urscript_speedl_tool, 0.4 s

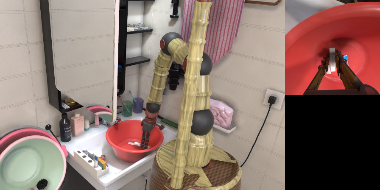R 76 918 1327, -10 99 5, -43 0 -90, 19. Camera 971, 3 40 92, 100 -6 0

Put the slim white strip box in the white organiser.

speedl(in_tool([-0.051, 0.086, -0.147, -0.31, -0.05, 0.40]), a=5)
rq_move(229)
